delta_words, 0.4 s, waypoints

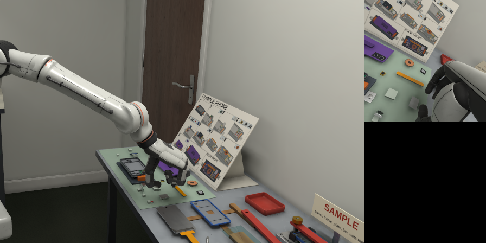R -10 568 1161, -2 100 6, 95 0 30, 17, tips 24 40 155, 24 94 156, 9 62 105, -14 57 94, -30 56 84. Base. Camera 1395, 2 28 96, 100 -8 0

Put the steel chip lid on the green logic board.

R right 2 down 4 near 6 tipaway 0 open 1t500500500i499500500m499500500r499500500l500500500 B500500500
